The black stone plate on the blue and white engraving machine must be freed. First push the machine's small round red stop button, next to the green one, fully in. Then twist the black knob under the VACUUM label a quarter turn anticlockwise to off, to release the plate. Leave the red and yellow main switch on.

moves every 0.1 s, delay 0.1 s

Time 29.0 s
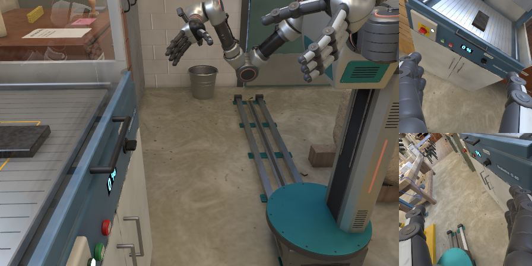C531 R491576518491533406412542523126t500425645i523574647m500574647r477574647e551618598 L539536392415552489469468590126t500576645i523426647m500426647r477426647e658536363

hold
B500504500
B500515500
B500530500
B499543500
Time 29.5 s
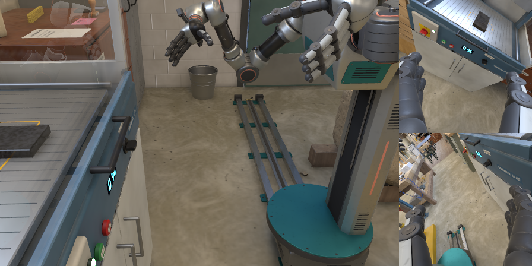C531 R491576515491532406412542522126t500425645i523574647m500574647r477574647e551618596 L539536389415552489469469590126t500576645i523426647m500426647r477426647e658536361

B499552500
B500557500
B500556500
B500551500
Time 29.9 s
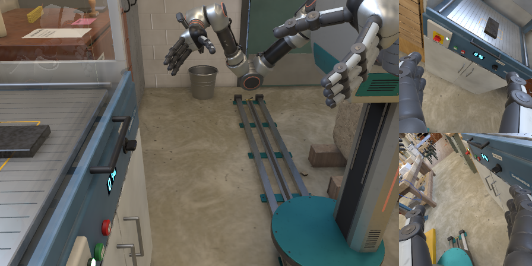C531 R492576490491533406412542523126t500425645i523574647m500574647r477574647e552618574 L540536364415552489469468590126t500576645i523426647m500426647r477426647e659536339

B499543500
B499531500
B500516500
hold
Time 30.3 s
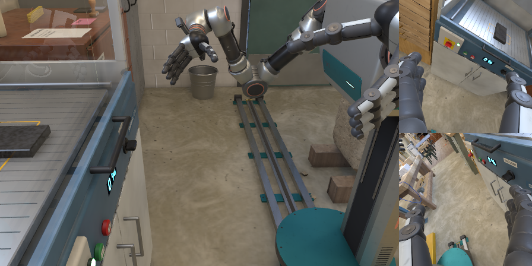C531 R493575472491533406412542523126t500425645i523574647m500574647r477574647e553618554 L541537346415552490469468590126t500576645i523426647m500426647r477426647e659536319

hold
hold
hold
hold
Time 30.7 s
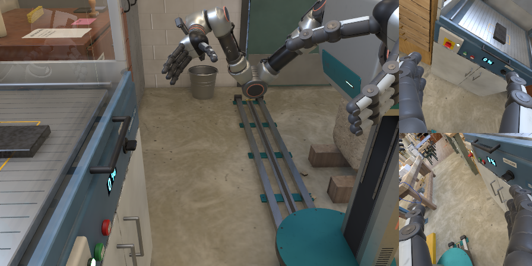C531 R493576474491532406412542523126t500425645i523574647m500574647r477574647e553618553 L540536347415552489469469590126t500576645i523426647m500426647r477426647e659536319

hold
hold
R499501499502501502500t500502500i500498500m500498500r500498500 L496504502499501500500t500497500i500503500m500503500r500503500
R499503496504502504500t500508500i500492500m500492500r500492500 L490510502498503500500t500491500i500509500m500509500r500509500
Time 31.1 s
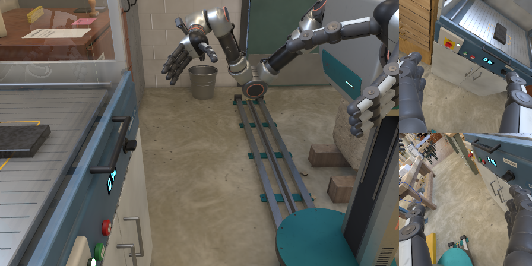C531 R493576473491533406412542523126t500425645i523574647m500574647r477574647e553618553 L540537347415552489469469590126t500576645i523426647m500426647r477426647e659536319

R497507492507503508500t500512500i500488500m500488500r500488500 L481519504496506501500t500488500i500512500m500512500r500512500
R496510488510504511500t500511500i500489500m500489500r500489500 L473527506494508501500t500489500i500511500m500511500r500511500
R496512486512505514500t500509499i500490499m500490499r500490499 L467535509493510501500t500491500i500511500m500511500r500511500
R496514484514506516500t500507499i500489499m500489499r500489499 L465541511492511501500t500493500i500511500m500511500r500511500
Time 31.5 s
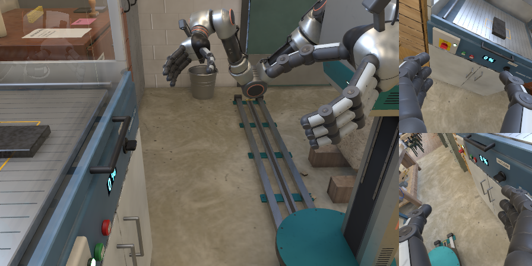C531 R491579469481542411409526532107t500436646i523561647m500561647r477561647e552618553 L530546349414551494479475595107t500564645i523439647m500439647r477439647e653536315

R496514483515507517500t500506500i500489500m500489500r500489500 L466544512491512501500t500494500i500511500m500511500r500511500
R496514483515507517500t500506500i500488500m500488500r500488500 L467545512491512501500t500494500i500504500m500504500r500504500
R496515483514507517500t500507500i500487500m500487500r500487500 L469546512491512501500t500493500i500504500m500504500r500504500
R496515483514506517500t500508500i500488500m500488500r500488500 L469546512491512501500t500492499i500503500m500503500r500503500
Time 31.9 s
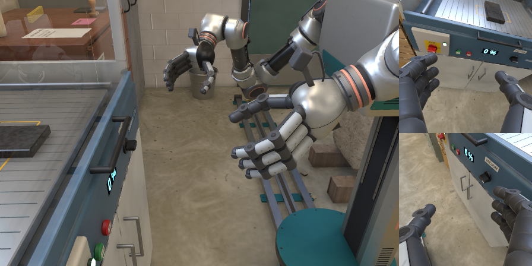C531 R489586462460553425410493543087t500443645i523548647m500548647r477548647e551618550 L515566354413549504497488599090t500557646i523449647m500449647r477449647e639537309

R497515483515506517500t500509500i500488500m500488500r500488500 L470547513491512501500t500497500i500504500m500504500r500504500
R496515483515507517500t500510499i500488500m500488500r500488500 L471548513491512501500t500501500i500501500m500501500r500501500
R496515483515507517500t500510500i500490500m500490500r500490500 L472548513492512501500t500498500i500501500m500501500r500501500
R496515483515507517500t500511500i500495500m500495500r500495500 L472548513492512501500t500492500i500504500m500504500r500504500
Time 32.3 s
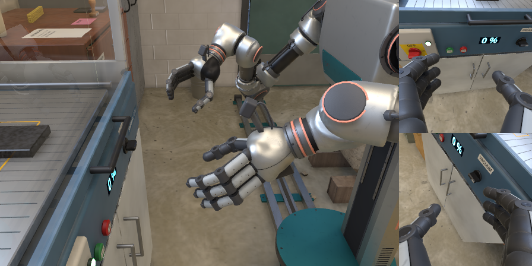C531 R487593455440555442420460546064t500452645i523534647m500534647r477534647e551619544 L502587360414549514517502599084t500554646i523452647m500452647r477452647e621542306

R496516483514507517500t500510500i500497500m500497500r500497500 L472548512491512501500t500497500i500500499m500500499r500500499
R495516484514507517500t500512500 L472548512491512501500t500495500i500502500m500502500r500502500
R495516483515506517500t500502500i500498500m500498500r500498500 L471548513491512501500t500501499i500498500m500498500r500498500
R495516483515506517500t500510498i500493499m500493499r500493499 L470547512491511501500e460523508
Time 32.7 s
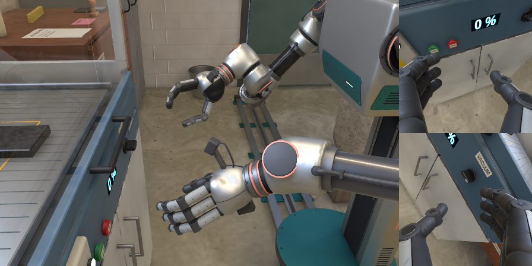C531 R485600448421547461439432541049t500463645i523530647m500530647r477530647e552621536 L489608366417551523535514593078t500549645i523454646m500454646r477454646e604551306

R494516484514506517500t500504500i500499500m500499500r500499500 L467545511491511501500
R494516484514506517500t500506499i500498500m500498500r500498500 L465540511491511501500t500501500
R493516483515506517500t500502500i500503500m500503500r500503500e496497484 L471529507494509501500
R492516484515507517500i500502500m500502500r500502500e494495483 L478515503496506501500
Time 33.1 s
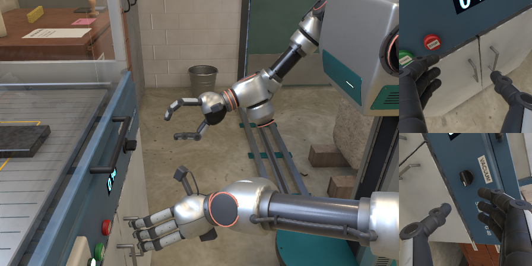C531 R482607440408532478463411527041t500468645i523527646m500527646r477527646e552622529 L475627371421553530550526583080t500550645i523452647m500452647r477452647e586561310

R492515485514506517500e495496482 L482505500
R491514486514505516500e495495482 L485501499
R491512488512505514500e495494483 L487500499
R492509491509504511500 L489500499
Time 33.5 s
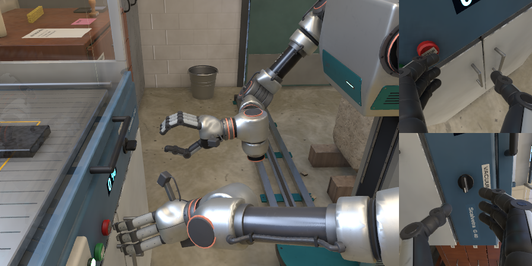C531 R478613434401510492490401508042t500469644i523529646m500529646r477529646e550619521 L467629372422553532552529580080t500550645i523452647m500452647r477452647e577561313

R494506494506502507500 L491499500
R496504497504501504500 L492499500
hold
Li500493501
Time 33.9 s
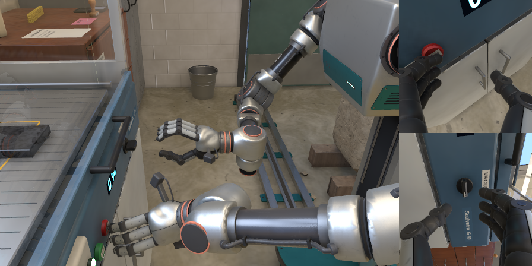C531 R476615432400500496500400500042t500469644i523529646m500529646r477529646e549618516 L465629370421553531552529581080t500550645i523458646m500452647r477452647e574561314

L496500503i500491501
Li500489501
Li500488501
Li500486501
Li500485501
R498501500 Li500483501
R498502501 Li500482501
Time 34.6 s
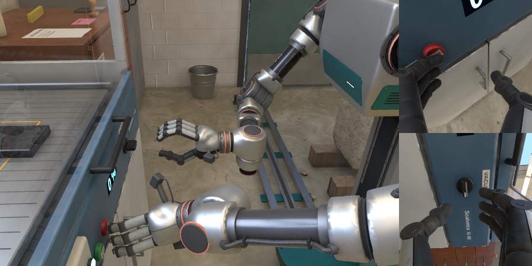C531 R476615432400500496500400500042t500469644i523529646m500529646r477529646e549618516 L464629370421553531551529581080t500550645i523459646m500452647r477452647e574561314

Li500481501
Li500479500
Li500478500
Li500477499
R494501500t500504500i500495500m500495500r500495500 L499500504i500476499
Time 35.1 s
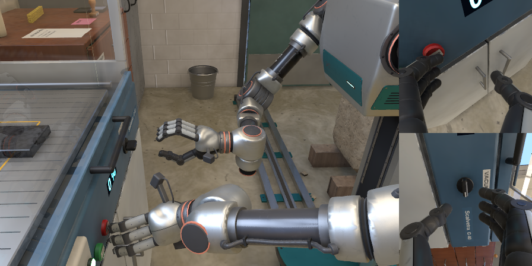C531 R476615432400500496500400500042t500469644i523529646m500529646r477529646e549618516 L465629370421553531551529581080t500550645i523458646m500452647r477452647e574561314

R487501499 L505500504i500474499
R480500499 L517499504i500475498
R475499499t500504500i500496500m500496500r500496500 L531497502i500479497
R474499500t500504500i500496500m500496500r500496500 L540495501i500491497
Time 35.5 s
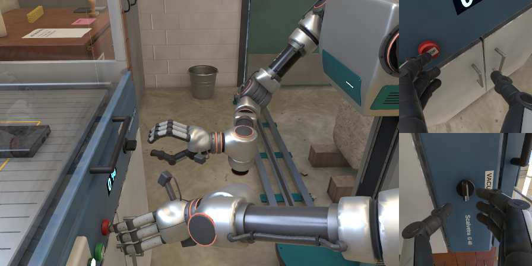C531 R469615432400500496500400500034t500472644i523524646m500524646r477524646e547616515 L470629372421553532552529580080t500550645i523437646m500452647r477452647e578562313

R476499500500500500500i500496500m500496500r500496500 L543492502i500512501
R480500499t500504500i500496500m500496500r500496500e492491495 L540491502i500518502
R486500499t500504500i500496500m500496500r500496500e493492496 L535491502i500517502
R490500500500500500500i500496500m500496500r500496500 L527492501
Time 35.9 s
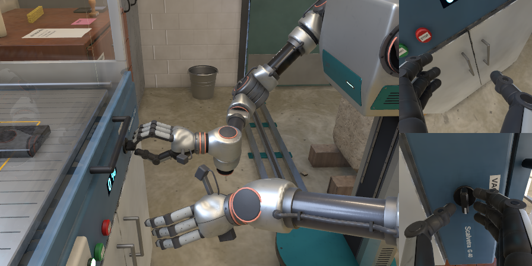C531 R459615431400500497500400500026t500476644i523520646m500520646r477520646e544612512 L488625372421553531552529580080t500550645i523446647m500452647r477452647e592559308

R494501500t500504500i500496500m500496500r500496500 L518494501i500504500
R496500500i500496500m500496500r500496500 L510497501
Rt500504500i500496500m500496500r500496500
Ri500496500m500496500r500496500
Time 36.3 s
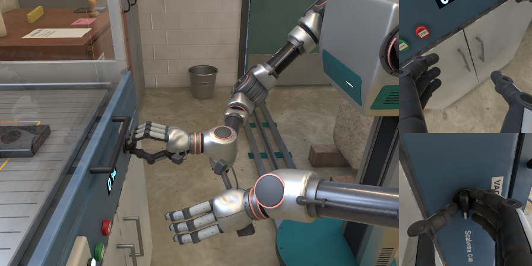C531 R456615431400500497500400500017t500480644i523515646m500515646r477515646e543611512 L495623372421553532552529580081t500550645i523452647m500452647r477452647e599556306

Rt500504500i500496500m500496500r500496500
Ri500496500m500496500r500496500
Rt500504500
Ri500500501m500501500
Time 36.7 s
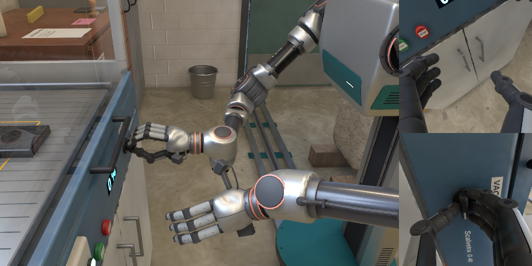C531 R456615431400500497500400500010t500484644i523512647m500512647r477511646e543611512 L495623372422553532552529580080t500550645i523452647m500452647r477452647e599556306

R501500500t500503499i500498499m500498499
Rt500511495i500493497m500493497r500494498
Rt500519491i500488495m500488495r500490496
Rt500519491i500488495m500488495
Ri500488495m500488495
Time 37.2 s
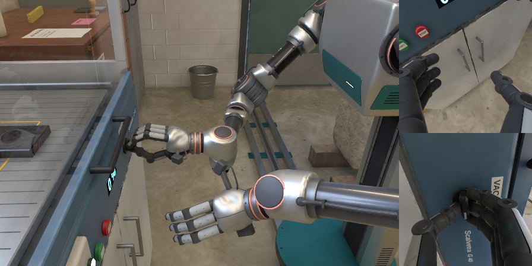C531 R456615431400500497500400500007t500486644i523510646m500511646r477504644e543611512 L495623372422553532552529580080t500550645i523452647m500452647r477452647e599556306

Rt500517492m500487495r500499500
R501499500502500500500t500516492r500502501
R501499500509500500500t500515493i500489496m500488496
R501499500519500500500i500490496r500503501
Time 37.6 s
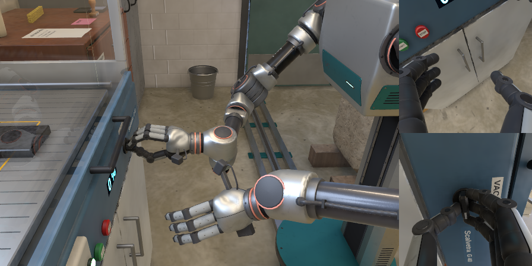C531 R456615431400500497500400497006t500487644i523510646m500511646r477502644e543611512 L495623372422553532552529580080t500550645i523452647m500452647r477452647e599556306

R501498499533500501500t500514494m500489496
R501498499545500501500i500491496e488488502
R501498499551500501500t500513494
R501498498554500501500i500492497
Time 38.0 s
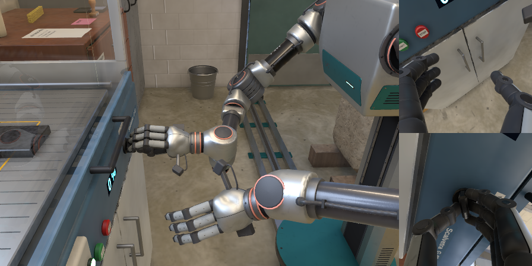C531 R456614431400500497502417445007t500486644i523509646m500511647r477504644e539608512 L495623372422553532552529580080t500550645i523452647m500452647r477452647e599556306

R501499498554500501500e487483500
R501499498552500501500m500490496r500501501
R501499498543501500500
R501499499532501500500t500512495r500498499
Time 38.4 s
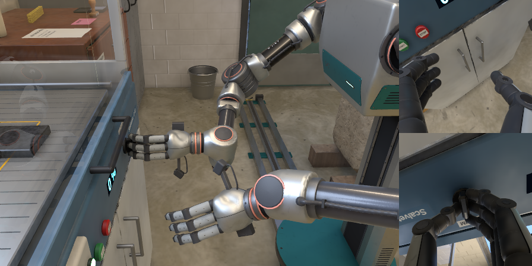C531 R456614430400499497504481402007t500486644i523510646m500511647r477505645e534601513 L495623372422553532552529580080t500550645i523452647m500452647r477452647e599556306

R501499499517500500500
R500499500505500500500r500498499
Rt500512495i500490496m500491496r500501500
hold
Rt500508496i500493497m500494497
R501499500t500502499i500498499m500498499r500499500
R502499500t500499500i500501500m500501500r500501500
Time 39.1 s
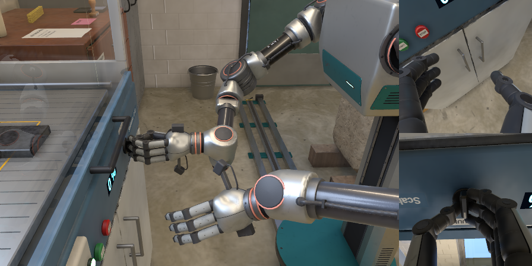C531 R457614430400500497503503400007t500486644i523511647m500511646r477504644e533599512 L495623372422553532552529580080t500550645i523452647m500452647r477452647e599556306

R503500500t500499500i500501500m500501500
R505500500t500498500i500502500m500502500r500502500e498498501
R511500500t500498500i500502500m500502500r500503500
R518500501t500493500i500507500m500507500r500510501
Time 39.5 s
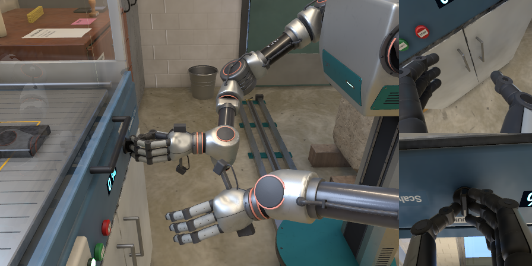C531 R458614430400500497503503400012t500484645i523514647m500513647r477505644e532598512 L495623372422553532552529580080t500550645i523452647m500452647r477452647e599556306

R528499504t500488500i500512499m500512500r500517502
R536497509t500484500i500516499m500517500r500519502
R541496518t500485500i500515500m500515500r500520502e504509521
R541494524t500491500i500510500e503508525
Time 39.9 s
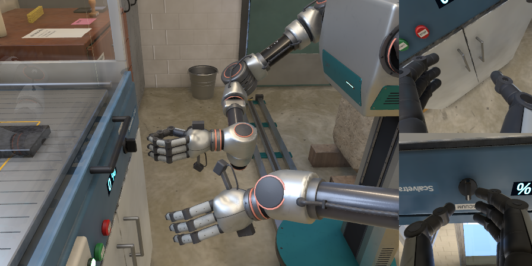C531 R472613433400500496504503400036t500472645i523526647m500526647r477522646e534602517 L495623372422553532552529580080t500550645i523452647m500452647r477452647e599556306

R535493525e503507524
R527494521r500504500
R514497512
R504499504
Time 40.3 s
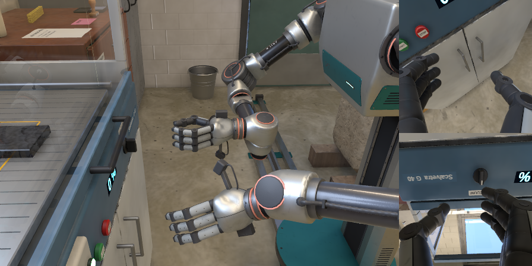C531 R486610443400500496504503400049t500466645i523533647m500533647r477532647e535605528 L495623372422553532552529580080t500550645i523452647m500452647r477452647e599556306

hold
hold
hold
hold
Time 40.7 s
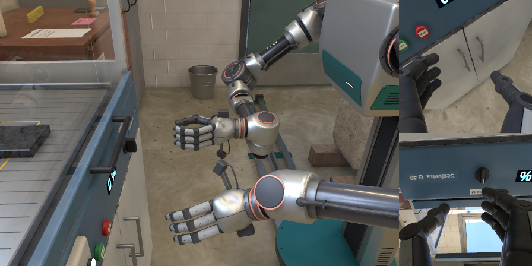C531 R486610443400500497503503400049t500466645i523533647m500533647r477533647e535605528 L495623372422553532552529580080t500550645i523452647m500452647r477452647e599556306

hold
hold
hold
hold
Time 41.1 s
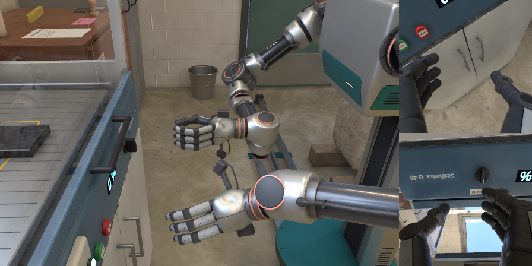C531 R486610443400500497503503400049t500466645i523533647m500533647r477533647e535605528 L495623372422553532552529580080t500550645i523452647m500452647r477452647e599556306

hold
hold
hold
hold
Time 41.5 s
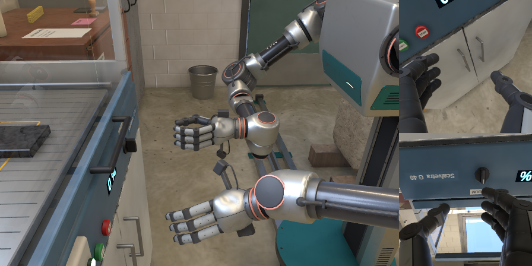C531 R486610443400500497503503400049t500466645i523533647m500533647r477533647e535605528 L495623372422553532552529580080t500550645i523452647m500452647r477452647e599556306

done
